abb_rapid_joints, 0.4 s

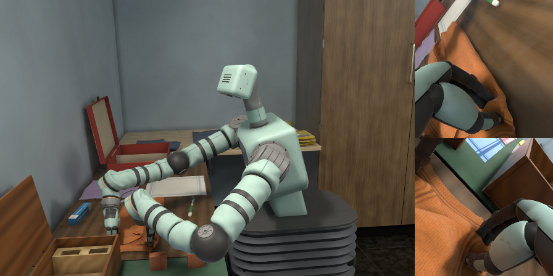R joints 85 3 -39 39 98 -81 -29, 593 131 15, -1 1 -100, 0 100 1, 20, tips 12 22 104, 17 56 105, 4 53 105. L joints 54 56 -41 108 112 -79 -18, 475 132 15, 1 -1 -100, -1 100 -1, 15, tips 13 -25 105, 17 -52 106, 3 -53 105. Torso joints 147. Base. Camera 331 1269 625, -5 -97 -23, -100 6 -3
T_ROB_R: MoveAbsJ [84.8,2.9,-39.2,39.2,97.7,-80.9,-28.7], vmax, fine, tool0;
T_ROB_R: g_MoveTo 19.7;
T_ROB_R: Set_thumb [12.0,22.3,104.3];
T_ROB_R: Set_index [17.5,55.8,105.1];
T_ROB_R: Set_middle [3.6,53.4,105.2];
T_ROB_L: MoveAbsJ [53.8,55.8,-40.8,107.6,112.3,-79.2,-17.9], vmax, fine, tool0;
T_ROB_L: g_MoveTo 15.0;
T_ROB_L: Set_thumb [12.8,-25.2,104.8];
T_ROB_L: Set_index [17.4,-52.4,105.5];
T_ROB_L: Set_middle [3.4,-53.3,105.0];
Set_torso [146.6];
Set_base [0.0,0.0,0.0];

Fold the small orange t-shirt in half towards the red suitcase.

T_ROB_R: MoveAbsJ [83.7,3.9,-39.1,40.8,97.8,-81.2,-28.5], vmax, fine, tool0;
T_ROB_R: g_MoveTo 7.9;
T_ROB_R: Set_thumb [12.2,27.9,104.1];
T_ROB_R: Set_index [17.5,49.2,105.2];
T_ROB_R: Set_middle [3.6,45.0,104.9];
T_ROB_L: MoveAbsJ [54.4,54.8,-41.6,107.3,111.2,-79.2,-17.0], vmax, fine, tool0;
T_ROB_L: g_MoveTo 1.3;
T_ROB_L: Set_thumb [12.6,-32.1,104.5];
T_ROB_L: Set_index [17.4,-44.2,105.3];
T_ROB_L: Set_middle [3.3,-45.8,105.0];
Set_base [0.1,-0.1,0.0];
